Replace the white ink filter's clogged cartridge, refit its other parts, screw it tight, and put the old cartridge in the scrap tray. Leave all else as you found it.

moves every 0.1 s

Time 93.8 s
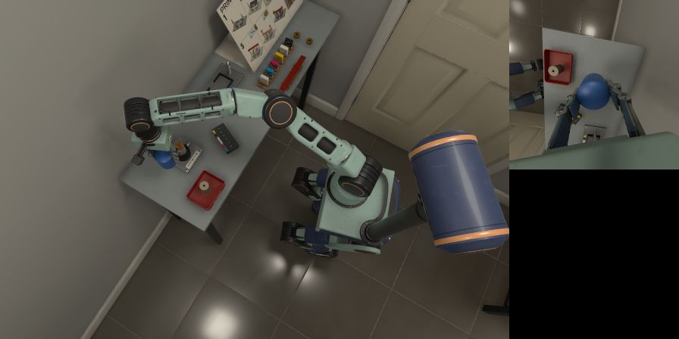C572 R427769347500600500400500501056e513714360

R509499532500449500500
R508501530500450500500
R507507526501452500500
R506514521501456501500
R504525513500462501500
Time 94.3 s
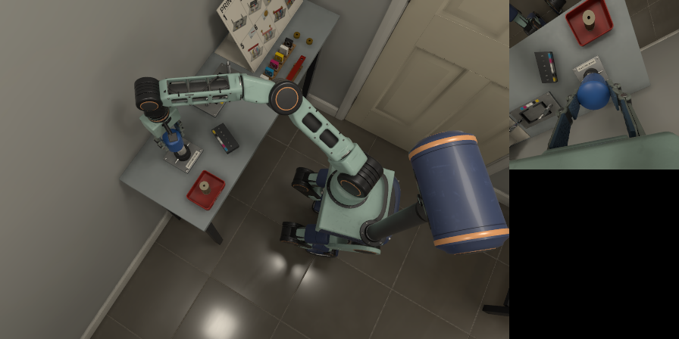C572 R431772362500600500438500422056e518716370

R501532505500470500500e503513518
R499532500500477500500e500514514
R500528499500480500500e500512511
R501520500500486501500
R500513500500491500500
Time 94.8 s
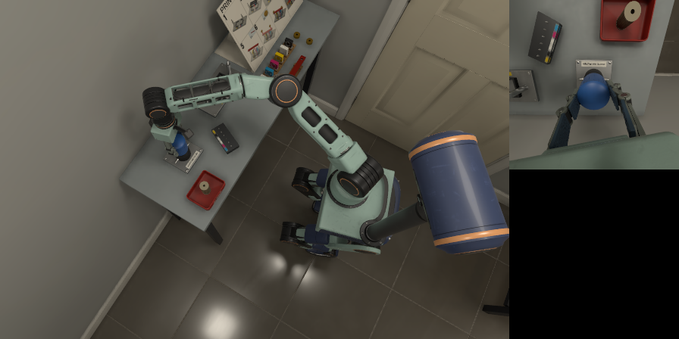C572 R432788363500600500477500403056e519722378

R500507500500495500500
R500503500500498500500
hold
hold
R500500499500500500500
hold
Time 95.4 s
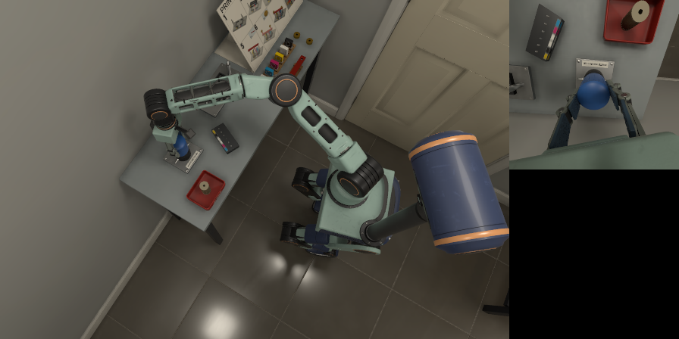C572 R432789363500600500482500402056e519723378

R500500500
R500501500
R501503500
R501504499
R500503500
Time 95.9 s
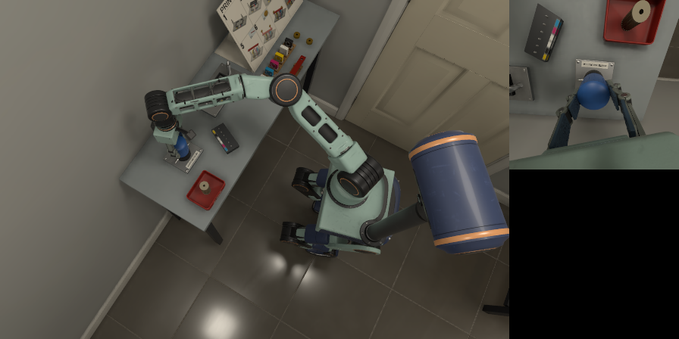C572 R432791363500600500482500402056e519723378

R500503500
R500503500
R500503500
R500503500
hold
R500500500
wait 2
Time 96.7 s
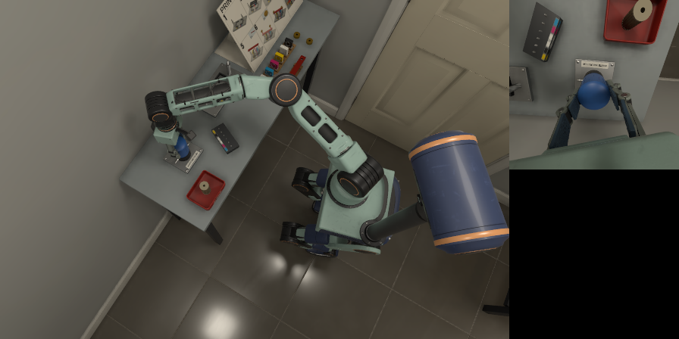C572 R432792363500600500481500402056e519723379

hold
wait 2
R500500500500511500500
R500500500500525500500
R500500500499539499500
R500501499499548499500
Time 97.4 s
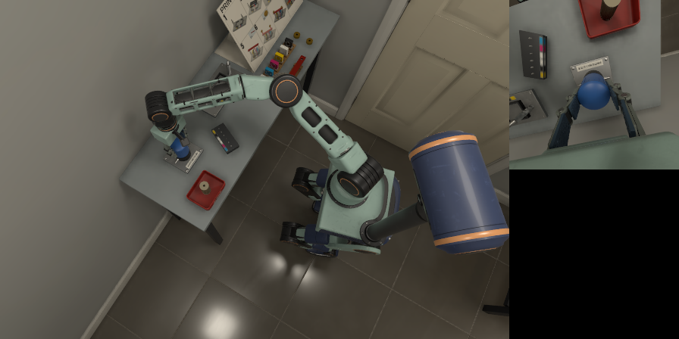C572 R432792363500600500442500419056e519722377

R500501499500552499500e501493494
R500501499500554499500
R500501499499555499500
R499501499499554499500e500494493
R499501498500555499500
